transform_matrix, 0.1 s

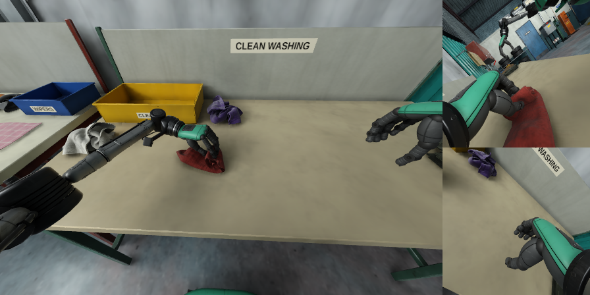R 440 -359 1001, 0 1 -100, 100 10 0, 59, tips 15 10 124, 21 84 126, 4 84 126, -12 85 122, -28 87 109. L 537 56 864, -17 -59 -79, 21 76 -61, 9, tips 16 -30 125, 21 -55 127, 3 -53 127, -13 -51 122, -28 -53 110. Base. Head 3 32. Camera 177 4 1234, 73 4 -68, 5 -100 -1
right matrix: -0.097 0.995 -0.005 0.440 0.995 0.097 0.010 -0.359 0.010 -0.004 -1.000 1.001; gripper: 0.059; thumb: 0.015 0.010 0.124; index: 0.021 0.084 0.126; middle: 0.004 0.084 0.126; ring: -0.012 0.085 0.122; little: -0.028 0.087 0.109
left matrix: -0.963 0.210 -0.167 0.537 0.268 0.764 -0.587 0.056 0.004 -0.610 -0.792 0.864; gripper: 0.009; thumb: 0.016 -0.030 0.125; index: 0.021 -0.055 0.127; middle: 0.003 -0.053 0.127; ring: -0.013 -0.051 0.122; little: -0.028 -0.053 0.110
base: 0.000 0.000 0.000
head: 0.050 0.550

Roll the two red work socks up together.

left matrix: -0.963 0.223 -0.149 0.540 0.268 0.810 -0.522 0.067 0.004 -0.543 -0.840 0.868; gripper: 0.040; thumb: 0.015 -0.016 0.124; index: 0.021 -0.075 0.126; middle: 0.004 -0.075 0.126; ring: -0.013 -0.077 0.122; little: -0.029 -0.077 0.110
